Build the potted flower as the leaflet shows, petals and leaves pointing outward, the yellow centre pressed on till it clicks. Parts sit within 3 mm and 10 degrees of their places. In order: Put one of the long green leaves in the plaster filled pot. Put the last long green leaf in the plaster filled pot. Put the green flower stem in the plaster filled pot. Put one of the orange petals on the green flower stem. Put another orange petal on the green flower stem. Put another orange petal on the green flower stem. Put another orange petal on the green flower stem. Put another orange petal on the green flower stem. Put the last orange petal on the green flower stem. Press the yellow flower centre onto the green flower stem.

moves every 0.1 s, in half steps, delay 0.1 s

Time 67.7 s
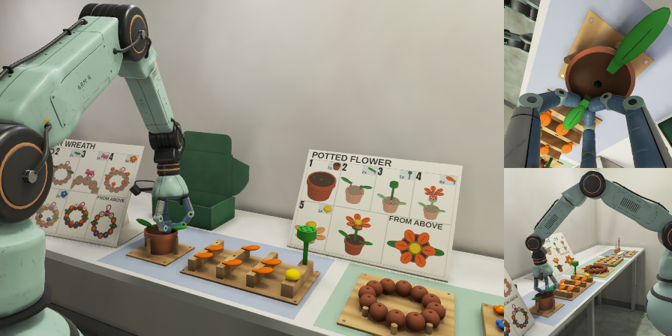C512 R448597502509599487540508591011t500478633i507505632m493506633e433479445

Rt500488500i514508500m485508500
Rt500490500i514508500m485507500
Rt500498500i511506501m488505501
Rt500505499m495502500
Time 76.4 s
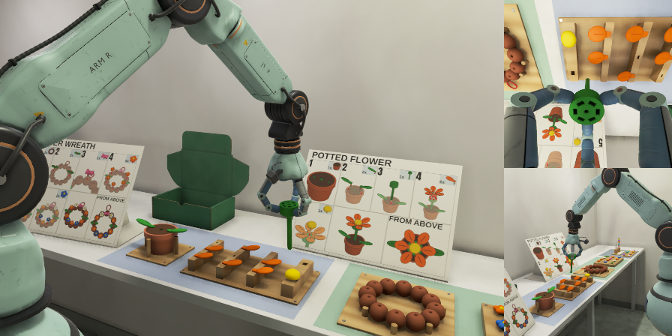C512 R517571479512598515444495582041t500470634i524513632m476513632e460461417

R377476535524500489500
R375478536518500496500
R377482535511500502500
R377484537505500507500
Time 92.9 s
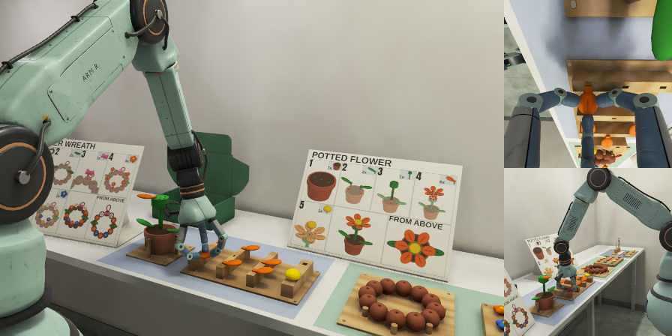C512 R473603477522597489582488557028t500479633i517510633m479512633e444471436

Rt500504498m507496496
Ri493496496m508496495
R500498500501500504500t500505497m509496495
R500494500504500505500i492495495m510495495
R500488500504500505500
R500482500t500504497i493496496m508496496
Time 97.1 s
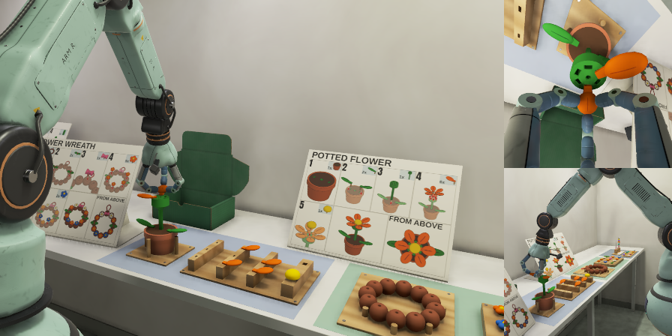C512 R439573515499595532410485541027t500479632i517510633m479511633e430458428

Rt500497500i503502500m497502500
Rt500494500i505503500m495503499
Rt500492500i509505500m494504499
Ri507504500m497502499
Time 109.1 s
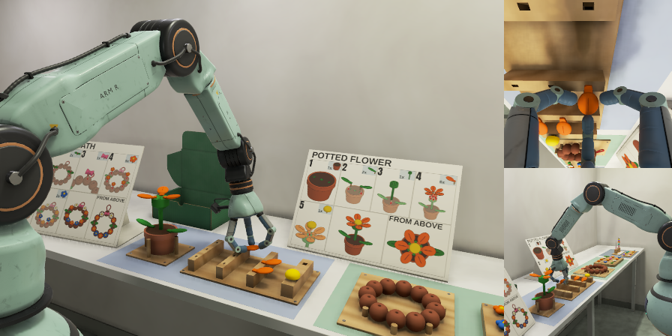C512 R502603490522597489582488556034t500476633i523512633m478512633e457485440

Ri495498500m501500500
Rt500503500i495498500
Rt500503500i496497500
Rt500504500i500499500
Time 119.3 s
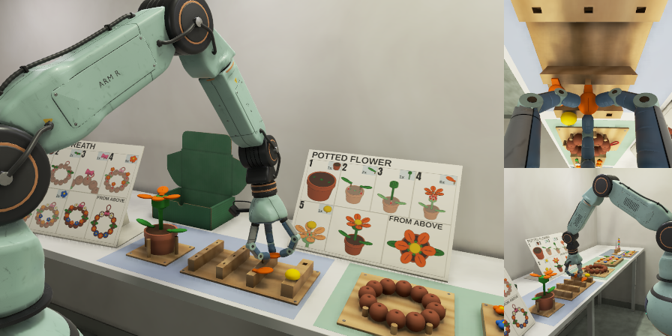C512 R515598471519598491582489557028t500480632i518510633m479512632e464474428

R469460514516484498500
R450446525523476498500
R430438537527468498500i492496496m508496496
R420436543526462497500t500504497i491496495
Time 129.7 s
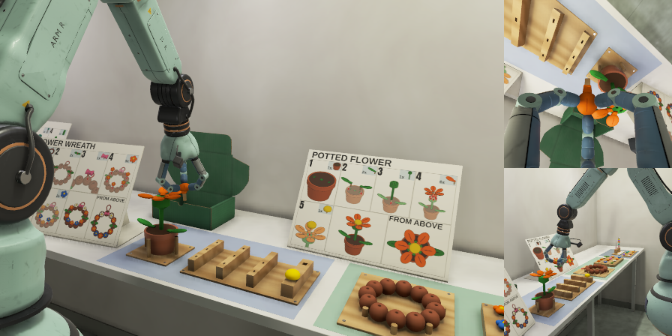C512 R454563494504596526402498520027t500478632i517509632m479512632e433448413

R426484549491418505500
R426492547492428514500
R433510544496442517500
R442528539496454517500
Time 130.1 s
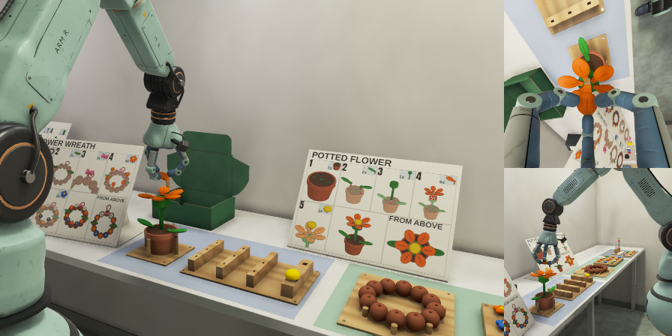C512 R437560504486598518408494462027t500478632i517509632m479512632e432454423

R464534524497470514500
R486530509499482509500
R500516500501492504500t500505497i493497496m507495496
R502504499t500504498i494497497m505496497
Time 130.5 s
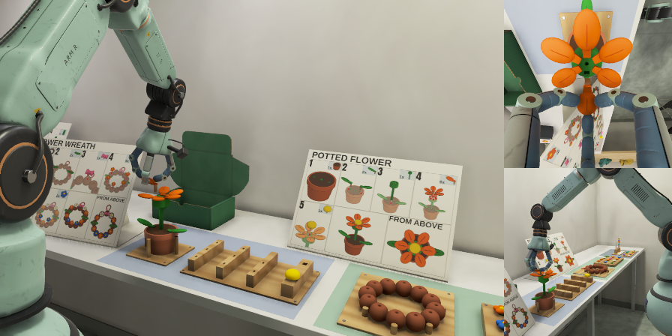C512 R430566509476596511419486444027t500478632i517509632m479512632e432460429

R500500500
hold
hold
R504502499504500500500
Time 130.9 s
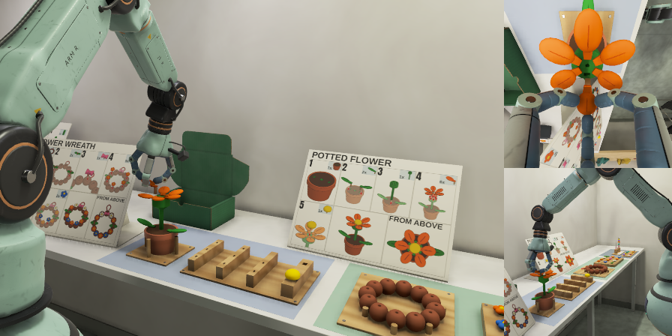C512 R430567509476596512419486444027t500478632i517509632m479512632e432460429

R506506498508500499500
R505508496506500500500
R502506499
R500508500
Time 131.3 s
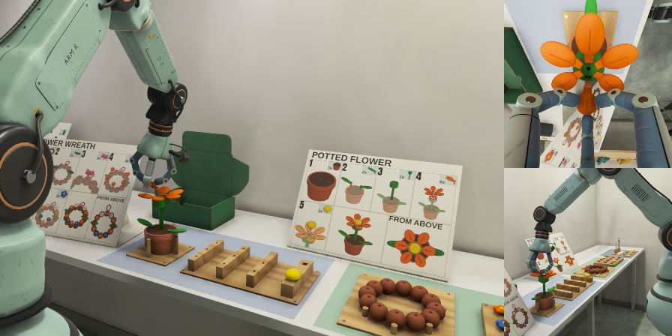C512 R431568508476596516419489443027t500478632i517509632m479511632e433459428

R500510500
R500510500
R500510500
R500510500
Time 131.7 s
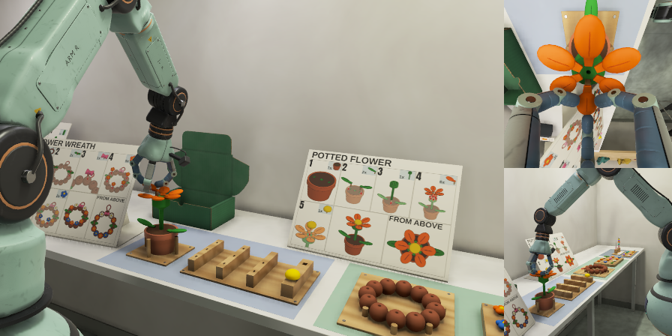C512 R431570508476596516419489443027t500478632i517509632m479511632e433460429

R500506500t500503499i496498498m505497498
R500504500t500501499i499499499m502499499
Rt500499500i501501500m499501500
Rt500497500i503502500m497502500
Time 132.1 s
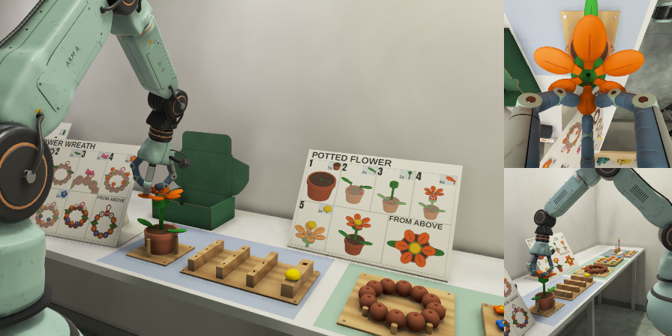C512 R431571508476596516419489443028t500478632i517509632m479512632e433460429

Rt500496500i503502500
Ri505503500m499501500
Rm501500500
hold
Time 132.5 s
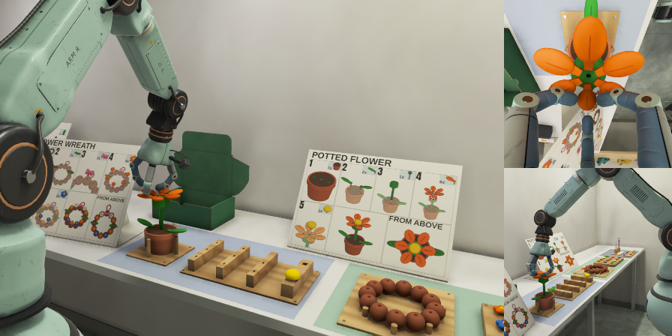C512 R431571508476596516419489443035t500474632i521512632m476513633e433460429

R500490500
R504478499t500497500i503502500m498501500
R519470489501502497500
R540472476502504495500
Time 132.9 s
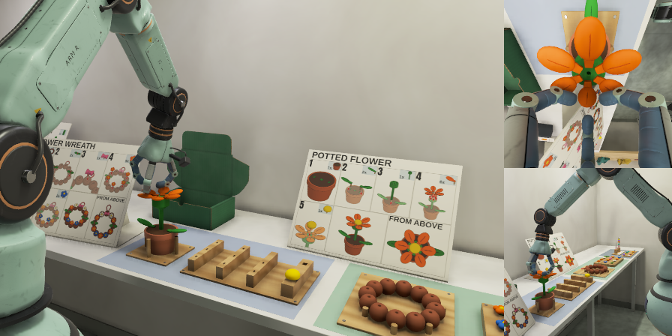C512 R432568508476596516418489443038t500473632i523513632m477513632e433458427

R568484460502506489500m499501500
R589502447504510482500
R600514441509516478500
R602520441508520476500
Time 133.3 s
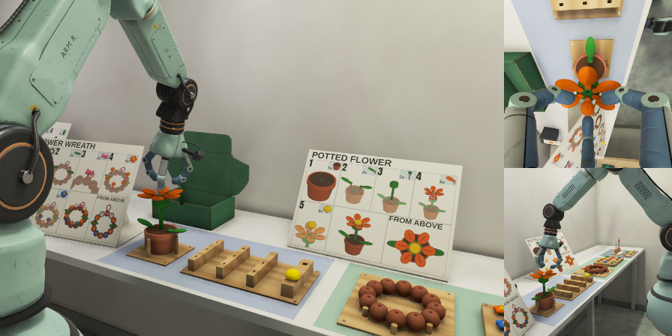C512 R449566498487597521414500449042t500471632i525514632m475514633e436452418

R602526441506522476500
R600532441505522479500
R602534441503522484500
R602534441501522491500
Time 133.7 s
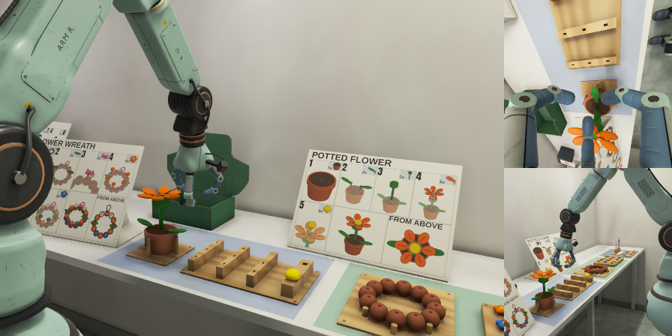C512 R471572485506596526408515463042t500471632i525515632m475514633e441450414

R602536442498522494500
R603538444495522498500
R601540445491522504500
R601542445488522507500
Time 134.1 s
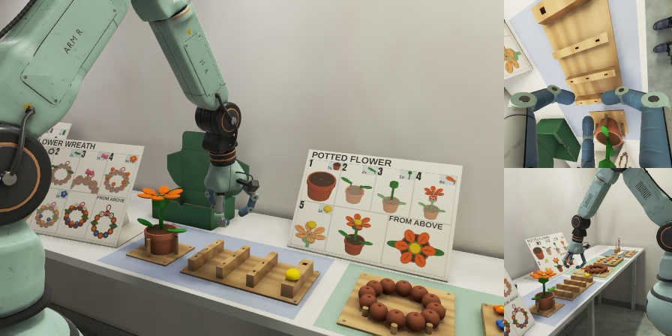C512 R494580472512597522404517478042t500471632i525515632m475514633e452455414

R602544447482520509500
R598546448481518511500
R586544455481514511500
R571542463483510511500
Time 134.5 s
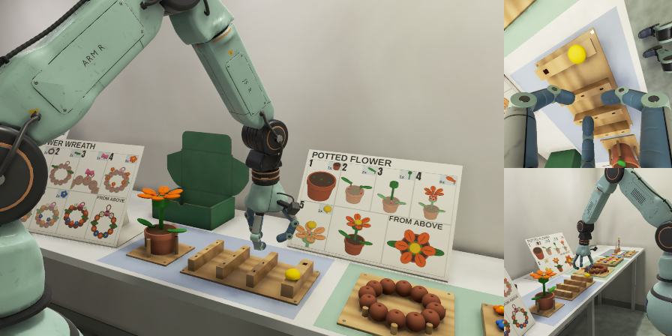C512 R515590460505600508401506491042t500471632i525515632m475514633e468466416

R546534474488508507500
R525524486493506503500
R509512495
hold
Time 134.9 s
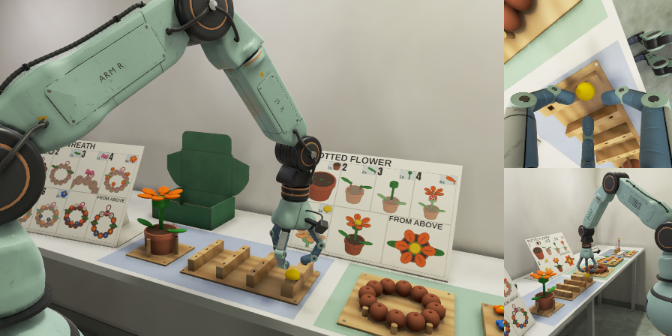C512 R524596454500600500400500496042t500471632i525515632m475514633e474473417

R500500500
hold
R501500502
R505508502
R507518502
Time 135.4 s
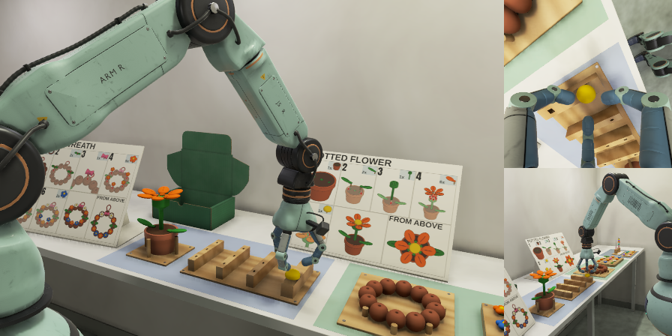C512 R524597454500600500400500496042t500471632i525515632m475514633e475474417

R504522500
R502522499
R500516500
R500512500t500506500i496498500m504497500
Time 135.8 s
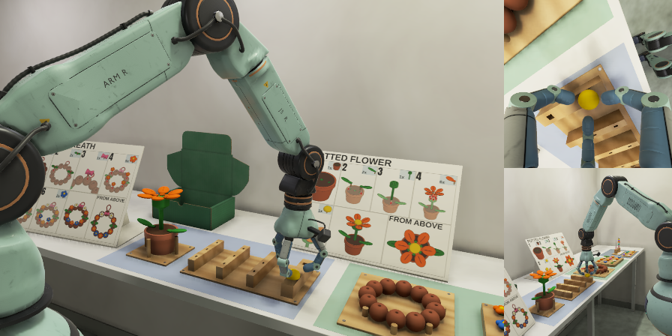C512 R525601454500600500400500496042t500471632i525515632m475514633e476477419

R500508500
Ri496498500m504497500
Rt500503500i496497500m504498500
R500500500t500502500i496497500m504498500
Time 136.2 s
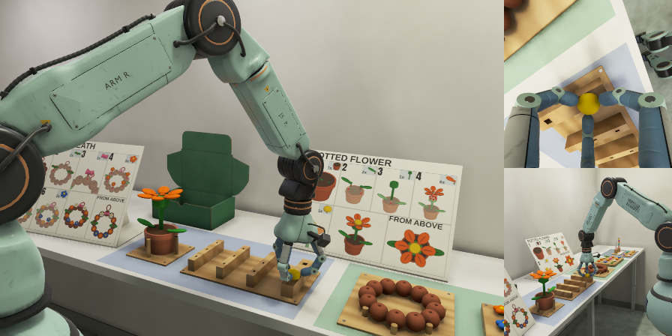C512 R525603454500600500400500496032t500477632i521513632m479512633e477477419

Rt500502500i496498500m504498500
Rt500503500i500500501m502499500
Rt500501499i497498498m503498498
Rt500504497i492495495m508495495
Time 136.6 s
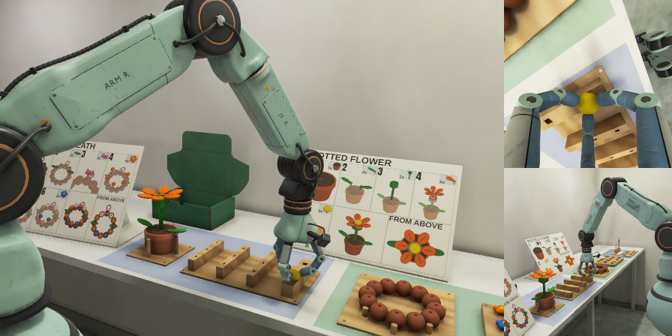C512 R525603454500600500400500496027t500478633i519511633m481511633e477477419

Rt500507495i488493492m512493492
Rt500506496i490495494m510495494
hold
R501496502
R501492502
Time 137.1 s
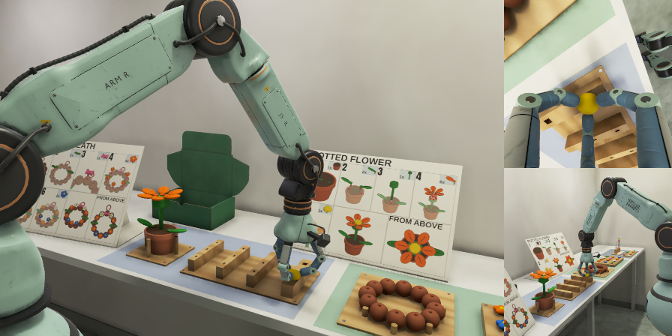C512 R525603455500600500400500496027t500478632i519511633m482510633e477477419

R500484500
R500478500i489494493m511494493
R496476501502500499500t500507496
R489472506505500496500i488494492
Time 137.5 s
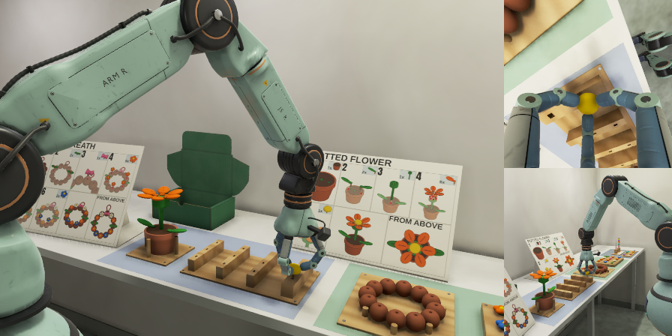C512 R525598455501600501400501496027t500478632i519511633m482510633e475474418

R468458516509500490500
R446446527512500487500
R425442539516500485500
R411442548519500487500
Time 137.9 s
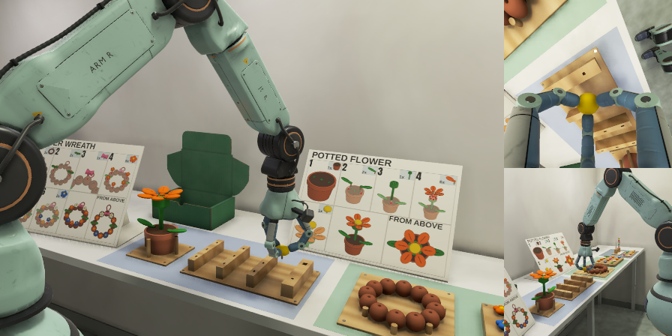C512 R512586463512599512401512497027t500478632i519511632m481510633e463462415

R402444552518500491500i488493492m512494492
R402450552515498494500t500508495i487493491m513493491
R401454556512498498500t500509495i486492491m514493491
R401456556508500504500
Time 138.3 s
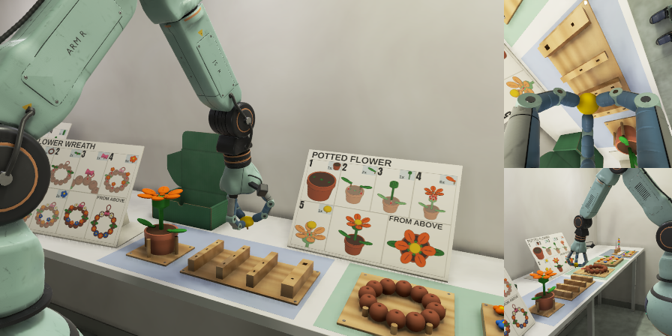C512 R493576474516596522401517498027t500478632i519511632m481510633e448452412

R400458557503500507500
R400462557499498509500
R400466559495498510500
R397466562490498512500
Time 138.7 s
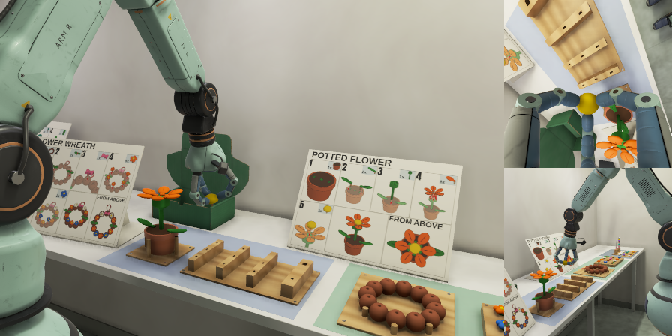C512 R470567487511597522401511497027t500478632i519510632m482510633e438449413

R397472562483500513500
R399480561479500512500
R406494557478498510500
R424506548479498508500
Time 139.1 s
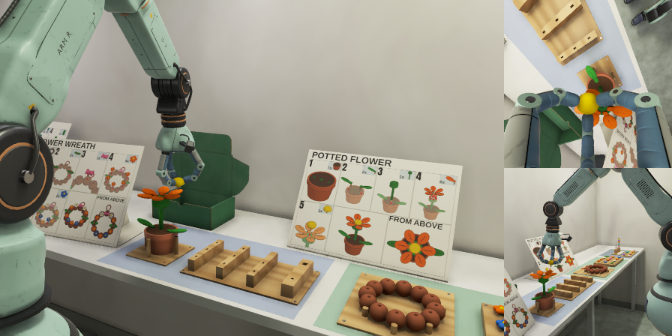C512 R448563500503600508400503496027t500478632i519510632m482510633e432454422

R450516532485500506500
R476520515493500503500
R493514505496500501500
hold
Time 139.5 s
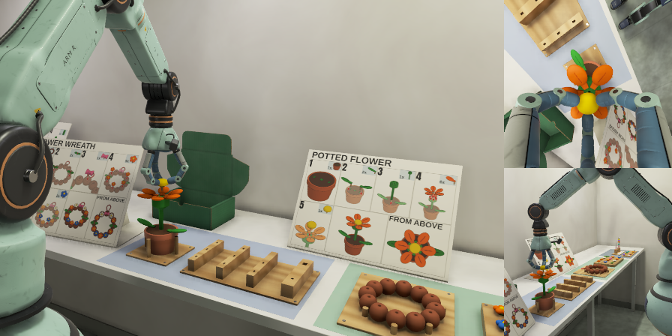C512 R441566504500600499400500496027t500478632i519510632m482510633e430460430

R500500500
hold
R500502500
R498510501
R496518501
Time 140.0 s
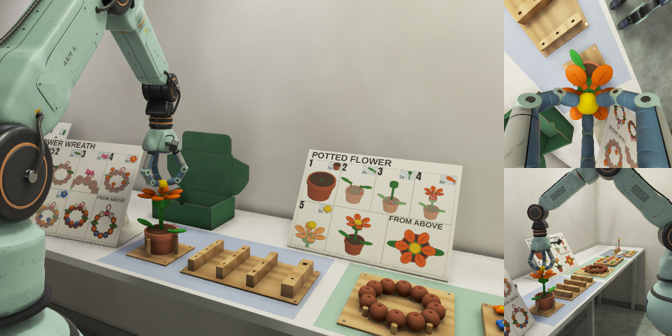C512 R441567504500600500400500496027t500478632i519510632m482510633e430460430

R496518501
R498512501
R500510500
R500510500
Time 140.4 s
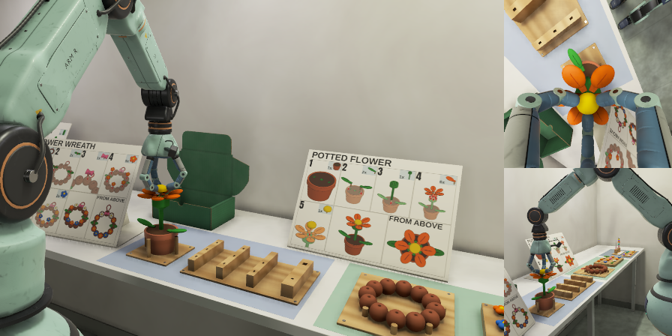C512 R440570504500600500400500496027t500478632i519510632m482510633e430462431

R500512500
R500510500
R500510500
R500510500
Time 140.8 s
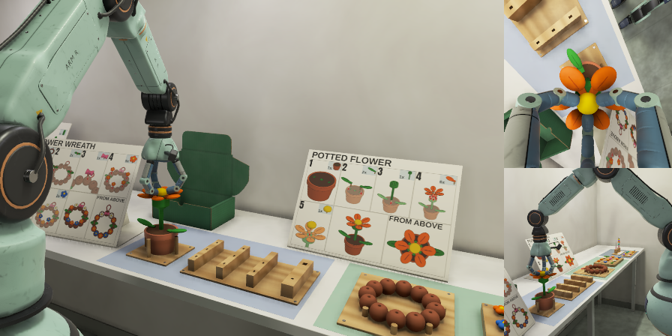C512 R440572504500600500400500496027t500478632i519510632m482510633e430463432

R500510500
R499512498
R499516498500500500500
R500520500
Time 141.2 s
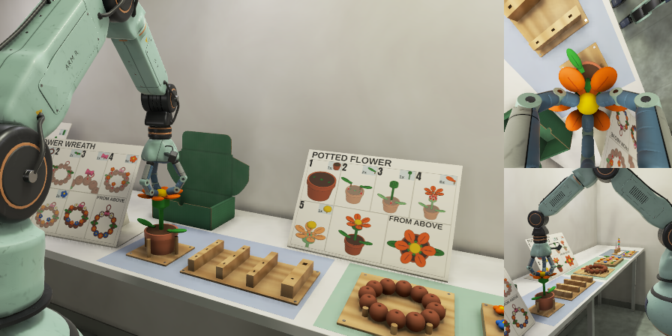C512 R440573504500600500400500496027t500478632i519510632m482510632e430463432

R500522500
R501520497
R501518497
hold
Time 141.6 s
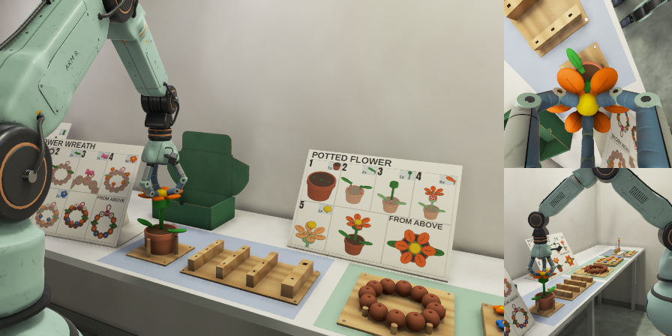C512 R440574504500600501400500496027t500478632i519510631m482510631e430463433

R500510500
R499504498
R499498498
R500494500
R500494500
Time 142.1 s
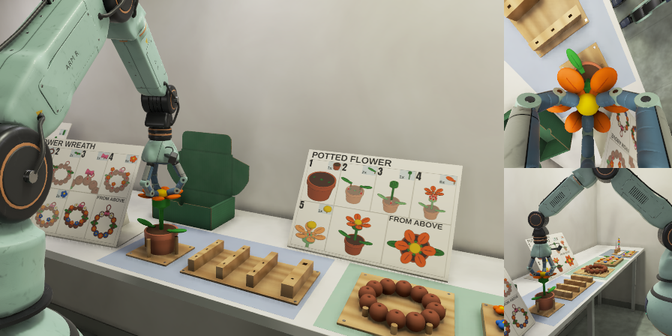C512 R440573504500600500400500496027t500478632i519510632m482510632e430463432

R500494500
hold
hold
hold
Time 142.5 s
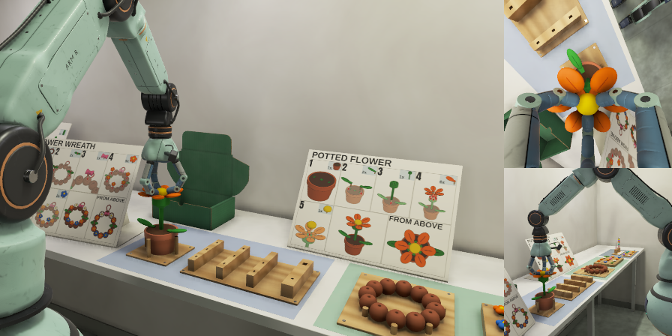C512 R440572504500600500400500496027t500478632i519510632m482510632e430462432

R500504500
R500506500t500507496i489495494m510494494
R500506500t500502499i496498498m504498498
Rt500499500i501500500m499500500
Rt500497500i503502500m497502500
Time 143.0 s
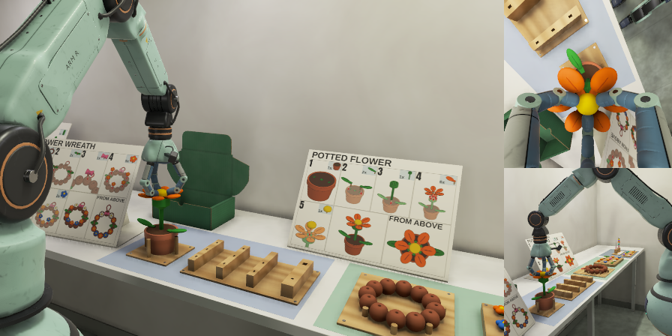C512 R440573504500600500400500496027t500478632i519510632m482510632e430463432

Rt500494500i505503500m495503500
Rt500493500i506504500m493505500
Rt500496500m495503500
Ri502502500
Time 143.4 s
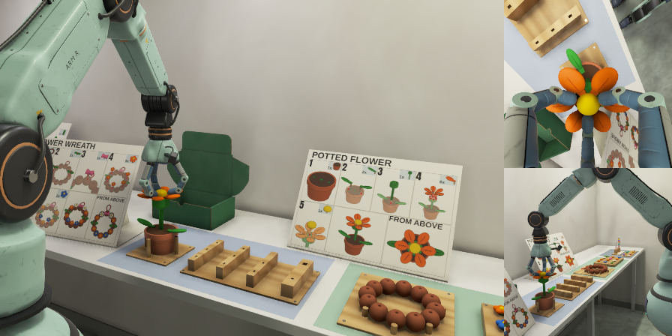C512 R440573504500600500400500496040t500471632i524513632m476514632e430463432

hold
hold
R500498500
R500490500
R500480500
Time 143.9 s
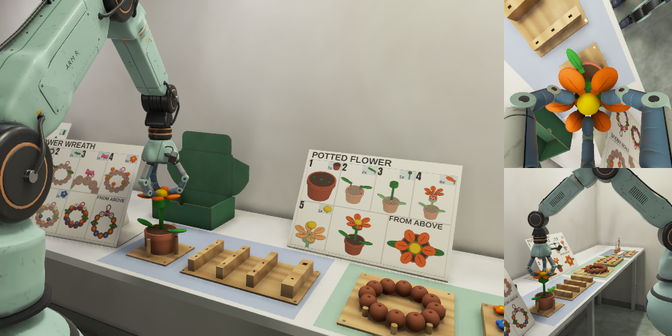C512 R440572504500600500400500496043t500471632i525515632m475514632e430462432

R500472500
R499464498502500499500t500497501i505503503m496503503
R499454492506500500500t500493508i509505511m491506511
R497444482512500498500t500488512i509505511m491505511
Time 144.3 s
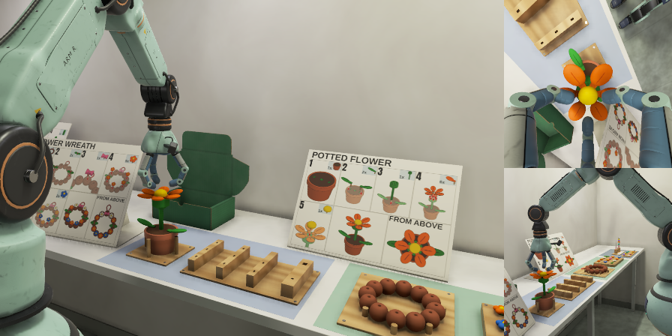C512 R440564504500600502400501496051t500468635i529517636m471517636e430458428

R496442472520500497500i508505509m492505509
R493442464525500497500m496502504
R493446460526500497500t500498502i502501502
R493452460526500495500
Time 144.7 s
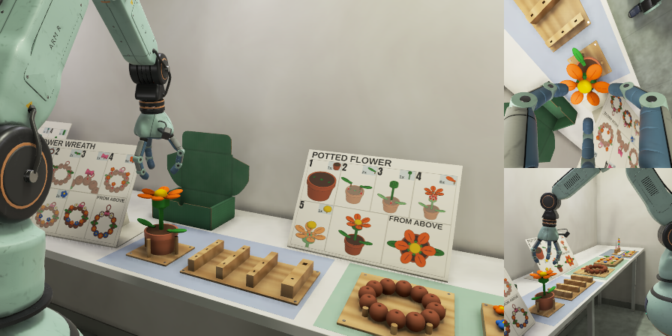C512 R439552497503598520400504496069t500459645i537522645m463522645e427445410

R494464468520500497500t500498500
R497478480512500498500t500499500
R498490490
hold
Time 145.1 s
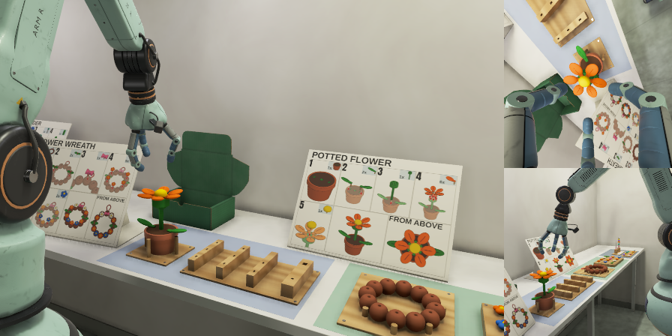C512 R438546492506595530400507497070t500457645i537521646m463522645e426440400

hold
hold
hold
hold
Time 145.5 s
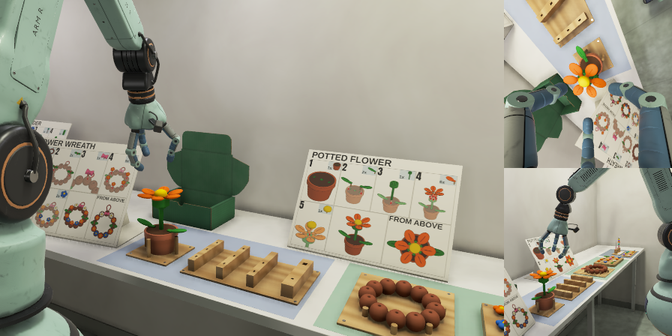C512 R438546492506595530400507497070t500457645i537521646m463522645e426440400

hold
hold
hold
hold
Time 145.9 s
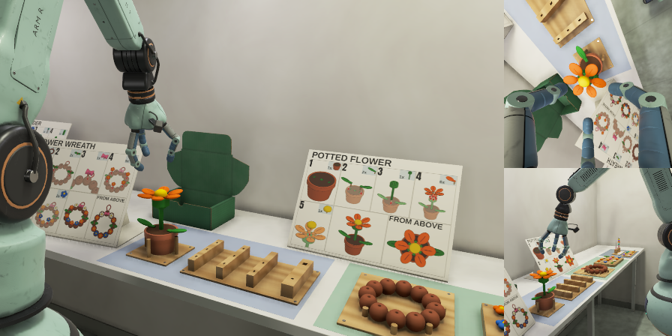C512 R438546492506595530400507497070t500457645i537521646m463522645e426440400

done
